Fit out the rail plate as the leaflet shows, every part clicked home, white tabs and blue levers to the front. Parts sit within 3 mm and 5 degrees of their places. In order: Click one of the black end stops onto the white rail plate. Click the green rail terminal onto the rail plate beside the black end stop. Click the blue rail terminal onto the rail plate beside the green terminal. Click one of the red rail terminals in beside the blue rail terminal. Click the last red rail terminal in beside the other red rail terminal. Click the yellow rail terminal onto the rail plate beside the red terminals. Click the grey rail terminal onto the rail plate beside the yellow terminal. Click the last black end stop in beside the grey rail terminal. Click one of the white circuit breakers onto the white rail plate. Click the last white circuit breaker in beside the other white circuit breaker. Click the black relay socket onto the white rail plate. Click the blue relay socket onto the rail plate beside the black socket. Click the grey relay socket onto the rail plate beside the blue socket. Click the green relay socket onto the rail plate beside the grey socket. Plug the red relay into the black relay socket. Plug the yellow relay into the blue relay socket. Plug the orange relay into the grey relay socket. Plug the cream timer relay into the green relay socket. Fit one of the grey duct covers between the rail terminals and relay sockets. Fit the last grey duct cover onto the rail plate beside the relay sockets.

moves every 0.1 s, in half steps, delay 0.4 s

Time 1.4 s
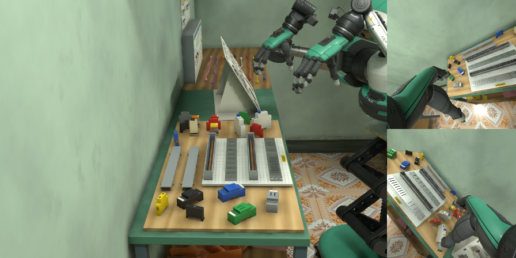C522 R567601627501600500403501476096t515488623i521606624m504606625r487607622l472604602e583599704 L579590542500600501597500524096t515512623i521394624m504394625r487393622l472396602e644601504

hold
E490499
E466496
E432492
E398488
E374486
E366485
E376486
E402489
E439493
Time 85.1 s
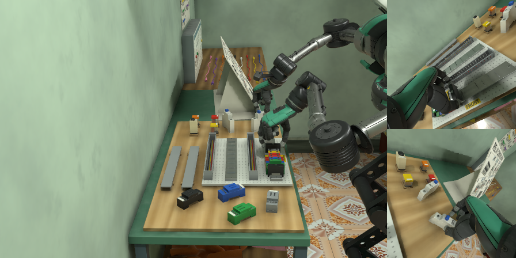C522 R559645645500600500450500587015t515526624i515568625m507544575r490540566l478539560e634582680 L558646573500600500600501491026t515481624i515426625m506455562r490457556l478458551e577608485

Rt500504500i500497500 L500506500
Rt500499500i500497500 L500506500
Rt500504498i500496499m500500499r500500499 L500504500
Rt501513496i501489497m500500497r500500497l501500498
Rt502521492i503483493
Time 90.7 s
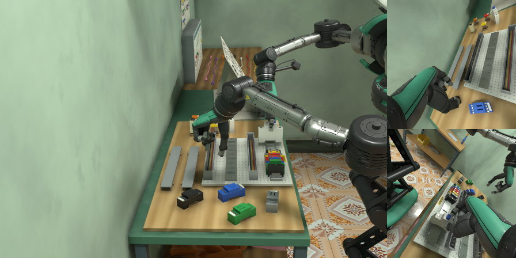C522 R560638601500600500492500400003t515535624i515562625m507545563r490543556l478541551e624581677 L510629531500600500567500426023t515480624i515426625m506456574r490460566l479461560e586594455

R500510502
R500510502
R502508500
R502506500
R500504500
R500504500
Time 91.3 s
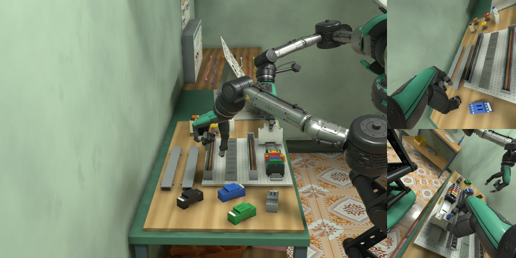C522 R560640601500600496490496401003t515535624i515562625m507545563r490543556l478541551e625582677 L510629531500600500567500426025t515481624i515426625m506456574r490460566l479461560e586594455

hold
hold
hold
R500502500
R500506500
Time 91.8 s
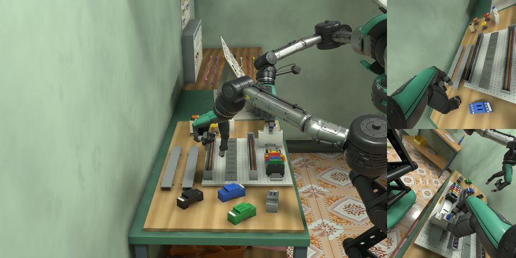C522 R560641601501600496490496401003t515535624i515562625m507545563r490543556l478541551e625583677 L510629531500600500567500426025t515481624i515426625m506456574r490460566l479461560e586594455

R500508500
R500508500
hold
hold
R500502500t502514495i503485495
R500500500500498500500t501505499i501495499
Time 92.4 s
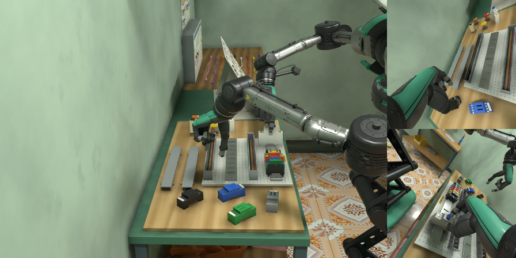C522 R560642601500600496490496401003t515535624i515562625m507545563r490543556l478541551e625583677 L510629531500600500567500426025t515481624i515426625m506456574r490460566l479461560e586594455

Rt500499500i500501500
R500498502t500499500
R498484502t500498500i500502500
R495470507500498502500t500501500i500499500
R486462523500494502500t500498500i500502500
R473464541500488500500t500489500i500509500m500499504r500500503l500499501e491486497
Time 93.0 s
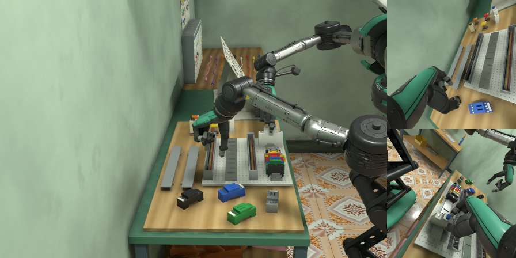C522 R560642601500600496491496401005t515534624i516563625m507545563r490543556l478541551e625583677 L510629531500600500567500426025t515481624i515426625m506456574r490460566l479461560e586594455

R456476563502482500500t500483500i500515500r500499504l500498505
R445490577504476499500t500481500i500516500m499500506r500498507l500499504
R440500584504474499500i500510500m499500506l501499506
R440500584502474500500i500504500m499500506r500501503
R446500581502474502500m500499505r500500502l501499504
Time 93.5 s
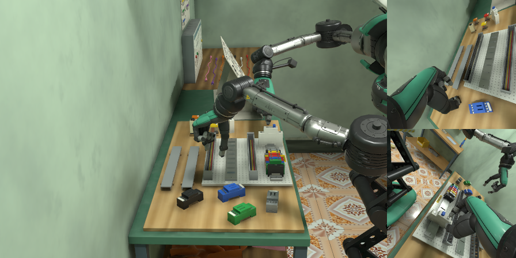C522 R557636605500600496495496400011t515530624i515567625m507545563r490543557l478541551e625581677 L510629531500600500567500426025t515481624i515426625m506456574r490460566l479461560e586594455

R450500572504476501500r500500502l500500502
R463506553504484501500r500499502e459496475
R475510533504490499500
R491508516
hold
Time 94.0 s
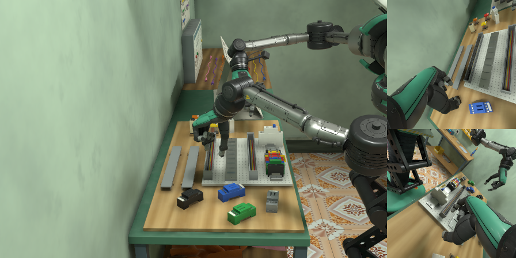C522 R543634626500600498517498401036t515512624i515582625m506544573r490541564l479539558e615582672 L510629531500600500567500426025t515481624i515426625m506456574r490460566l479461560e586594455

hold
R500500500
hold
hold
hold
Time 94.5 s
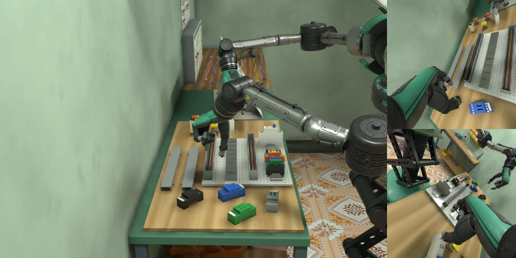C522 R537636634500600500525500403036t515511624i515582625m506543574r490541566l478539559e609582668 L510629531500600500567500426025t515481624i515426625m506456574r490460566l479461560e586594455

R500498500500504500500 L493508495
R500498502500508500500 L479522487
R498500502500518500500 L461542477
R497500505500526500500 L447558467
R495500505498536500500 L442568462e488514523
R496498509498546502500 L442566462
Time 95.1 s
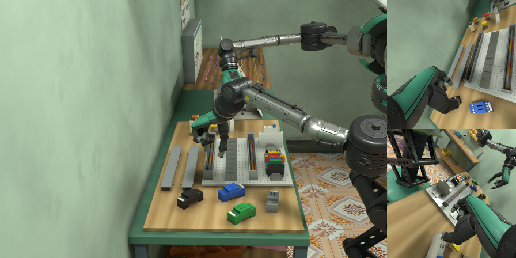C522 R537636634500600500524500403036t515511624i515582625m506543574r490541566l478539559e609582668 L509630530500600500567500426025t515481624i515426625m506456574r490460566l479461560e586594456

R496498509500558502500 L454548470
R496500511500566500500 L470532481500502502500
R494500513498576500500 L486514490
R492498514498584500500e560486526 L495504497
R492498514498588500500
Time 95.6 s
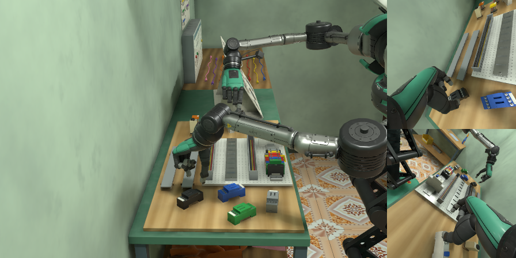C522 R536636636500600500498500400036t515511624i515582625m506543574r490541566l478539559e615582672 L497644522501600500567499426025t515481624i515426625m506456574r490460566l479461560e583598461

R492498514498590502500
R492500514500592502500
R492498514500592500500
R490498514500592500500
R489498516500594500500
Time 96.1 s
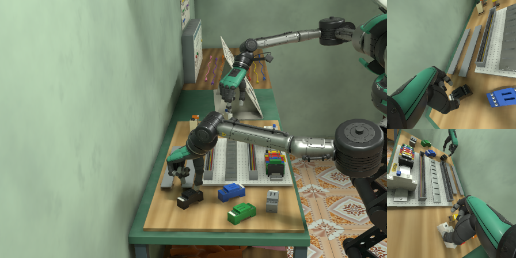C522 R534636639500600500429500430036t515511624i515582625m506543574r490541566l478539559e629579679 L493649520500600500567500425025t515481624i515426625m506456574r490460566l479461560e582599463

R490500514500594500500
R490500514500592500500e461494489
R490500514502590500500
R489498516502590500500
R490500514502584500500
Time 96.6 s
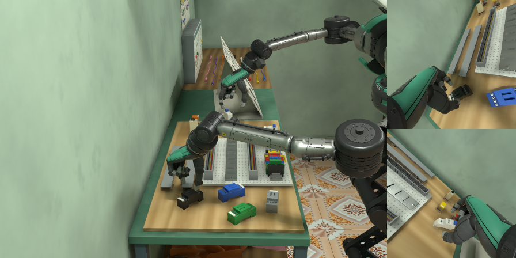C522 R532636643500600499400500504036t515511624i515582625m506543574r490541566l478539559e633579680 L493648520500600500567500426025t515481624i515426625m506456574r490460566l479461560e582599463

R492500512502574498500
R494498511502564498500
R497498509502554498500e455496474
R497500507502544498500e461494477
R497500505502534498500
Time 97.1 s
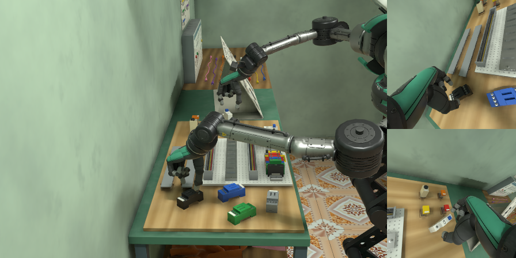C522 R529636647498600499431500572036t515511624i515582625m506543574r490541566l478539559e621578676 L493649520500600500567500426025t515481624i515426625m506456574r490460566l479461560e582599463

R499500504500522500500
R500498502500512500500
R500498502500506500500
hold
hold
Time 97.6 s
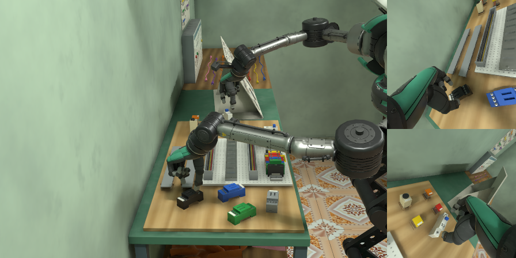C522 R528636648499600500466500594036t515511624i515582625m506543574r490541566l478539559e611578670 L493649520500600500567500426025t515481624i515426625m506456574r490460566l479461560e582600463

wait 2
R502514500500500498500
R500528500502500498500
R500536500502500498500
R500534500
R500528502
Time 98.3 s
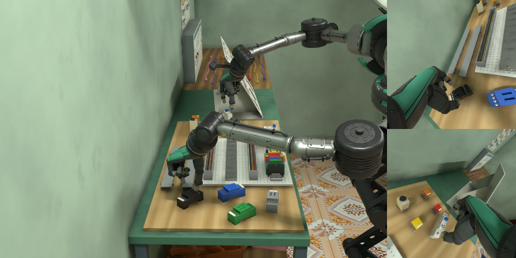C522 R528636649499600500469500595036t515511624i515582625m506543574r490541566l478539559e609578669 L493649520500600500567500426025t515481624i515426625m506456574r490460566l479461560e582600463

R500518502t500503500i499497500
R502510500t500505500i499495500
R502504500i500495500
Rt500504500i500495500
Rt500504500i500495500
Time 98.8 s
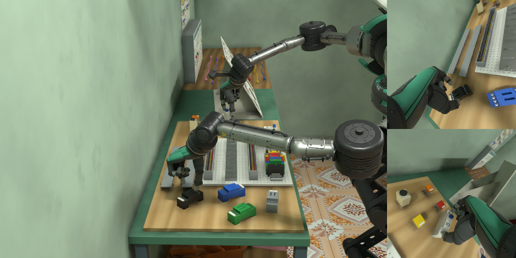C522 R528644649501600500469500595036t515511624i515582625m506543574r490541566l478539559e608581668 L493649520500600500567500426025t515481624i515426625m506456574r490460566l479461560e582600463

Ri500495500
Rt500503500i500501500
Ri501496500
Rt501511498i502488498m500500498r500500498l501500499
Rt501518497i502480496m500500497r500500497l501500497
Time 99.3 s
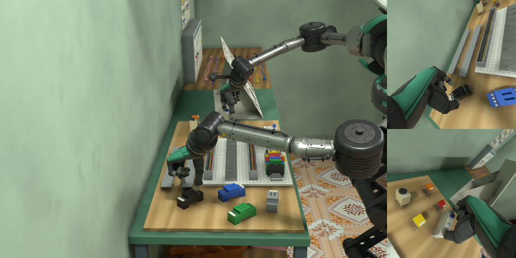C522 R528645649500600500469500595028t515517624i515576625m506543574r490541566l478539559e608582668 L493649520500600500567500426025t515481624i515426625m506456574r490460566l479461560e582600463

Rt501521496i502478495m500500497
R500496500t501522495i502478494m500500497r500500497l501500497
R500482498500496500500t502522495m500500497r500500497l501501498
R501462496500492500500m500500497l501501498
R505430493500486500500m500500497r500500497l500500498
R506406491500480500500e519464513
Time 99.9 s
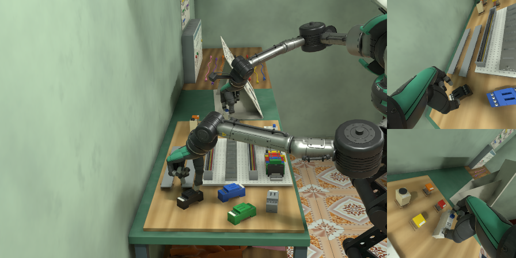C522 R528645649500600500469500595024t515519624i515574625m506543571r490540563l479539557e608582668 L493649520500600500567500426025t515481624i515426625m506456574r490460566l479461560e582600463

R508402486500472500500m500500497r500501497l500500498
R509418482500466500500
R513450479500458498500m500500497l500501498
R512476475500450498500
R515492473500442500500m500501498r500501499l500501499
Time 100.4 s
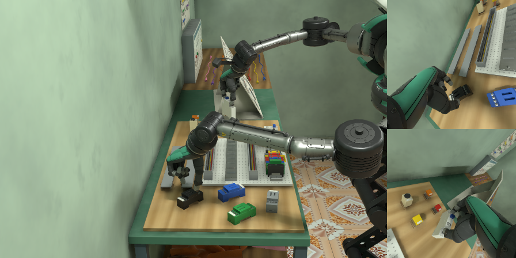C522 R529630647500600500458500591024t515519624i514573625m506543567r490540559l479539553e611577670 L493648520500600500567500426025t515481624i515426625m506456574r490460566l479461560e582600463

R517496469498434500500
R520498466498426500500
R521498462500420500500m500501500r499501499l500501500e553500521
R523500459500414500500e552500519
R524500455498408500500e541502513
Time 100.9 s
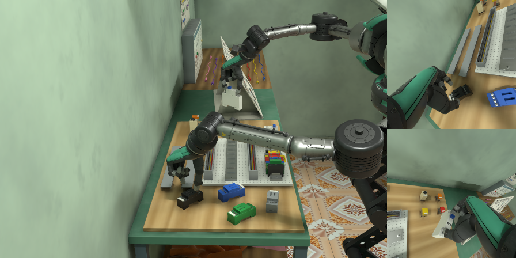C522 R532621641501600501424500565024t515519624i514573625m506544563r490542557l478541551e619575675 L493649520500600500567500426025t515481624i515426625m506456574r490460566l479461560e582600463

R524500455498406500500e534506510
R524498455498406500500e521504506
R524498455498406500500
R524502455498404498500
R522500455498404498500
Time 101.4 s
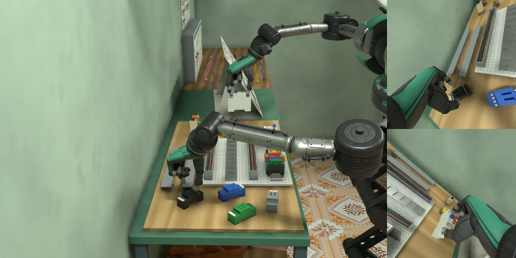C522 R538621630501600501400501494025t515519624i514573625m506545563r490543556l478542551e632575680 L493649520500600500567500425025t515481624i515426625m506456574r490460566l479461560e582599463

R522498453498404498500
R524500453498406498500
R526500453498404498500e437500475
R526500453500404498500
R524498453500404498500
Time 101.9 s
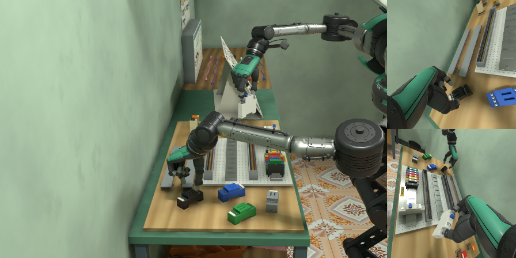C522 R544621619500600501438501422025t515519624i514573625m506545563r490543556l478542551e631576679 L493649520500600500567500426025t515481624i515426625m506456574r490460566l479461560e582599463

R524498453500406498500
R524500455500406498500e426500450
R525500457500410498500e429498446
R523498457500414498500e437498444
R520498462500422498500e446498447
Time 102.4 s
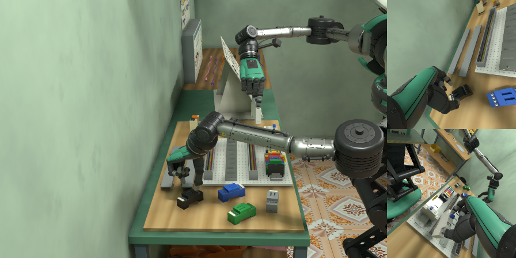C522 R550621607499600500518500402025t515519624i514573625m506545563r490543556l478542551e616577673 L493648520500600500567500426025t515481624i515426625m506456574r490460566l479461560e582600463

R518500466502430500500t501522495i504479495e452498450
R517500470502438500500e462500456
R515500473500446500500e469498461
R512512477500454500500e474500466
R511526480500460500500e478496469
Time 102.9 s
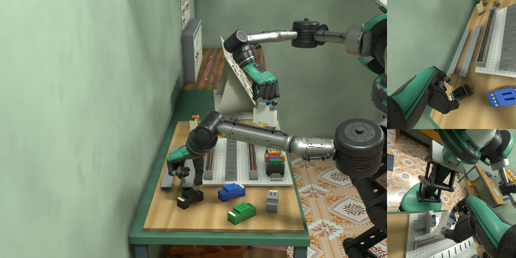C522 R555621597500600499581499441025t515519624i514573625m506545563r490543556l478542551e599577660 L493649520500600500567500426025t515481624i515426625m506456574r490460566l479461560e582599463

R509554484502468500500e486502478
R506572489500476500500e489514482
R505568493500484500500e492522487
R503546495500490500500e494516491
R502524498
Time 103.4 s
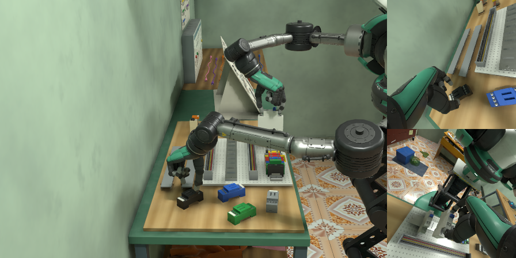C522 R559625590500600499598499481025t514519624i516573625m506545563r490543556l478542551e591577651 L493648520500600500567500426025t515481624i515426625m506456574r490460566l479461560e582600463

R502510498
hold
Rt503522495i501479495
hold
hold
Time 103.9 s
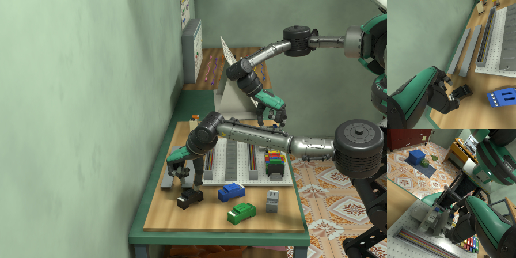C522 R559638589501600500600499492025t514519624i516573625m506545563r490543556l478542551e589581647 L493649520500600500567500426025t515481624i515426625m506456574r490460566l479461560e582600463

hold
hold
hold
R500502502500498500500 L500514500500498500500
R500506502 L500528500
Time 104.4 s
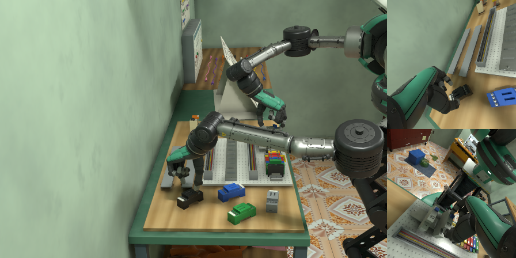C522 R559638589501600500600499492025t515519624i514573625m506545563r490543556l478542551e589581647 L493649520500600500567500426025t515481624i515426625m506456574r490460566l479461560e582599463

R500510500 L500534500
R500510500 L500528498t500497500i500502500
R502506500 L500520500t500495500i500504500
R502504500 L500510500i500504500
R502504500 L500502502t500496500i500504500
R500504500 Lt500496500i500504500
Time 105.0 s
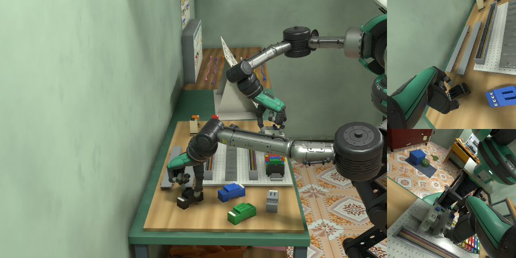C522 R559639589501600500600499493025t515519624i514573625m506545563r490543556l478542551e589581647 L493654520500600500567500426025t515481624i515426625m506456574r490460566l479461560e583601464

R500502500 Li500504500
Lt500499500i500504500
Li499500500
Lt501492498i501507498m500500499r500500499l500500499
Lt501484496i502515496m500500497r500500497l501500497
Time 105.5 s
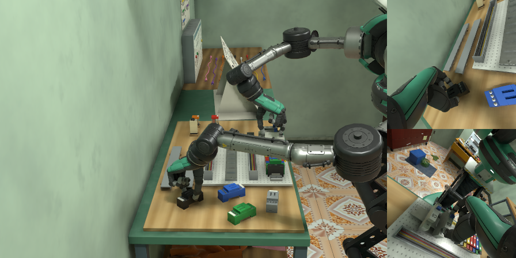C522 R559641589501600500600499493025t515519624i514573625m506545563r490543556l478542551e589582647 L493656520500600500567500426016t515474624i515432625m506456574r490460566l479461560e583602465

R500502500 Lt502479493i503520493
R500504500 Lm500500497r500500497l501499497
R502506500 Lt502480494i503520494m500500497r500500497l501500497
R502506500 Lm500500497
R500506500 Lm500500497r500500497l500500498
R500506500 L500500500
Li503520493m500500497r500499497l500500498
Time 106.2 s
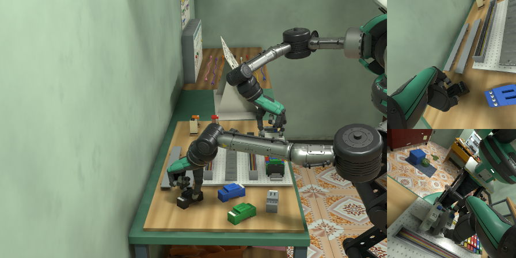C522 R559642589501600500600499493025t515519624i514573625m506545563r490543556l478542551e589583647 L493656520500600500567500426012t515472624i515434625m507456571r490460563l479461557e583602465

hold
Rt501517497i503484497 L500496500m500500497r500499498l500499498
R500502500t500506499i501494499 L502482502500496500500
R500500502498498500500t500499500i500501500 L505464505500488500500
Rt500499500i499501500 L510442512500478500500m500499498r499499499l500499499
R500498502500500500500t500498500i500501500 L517430517500468500500
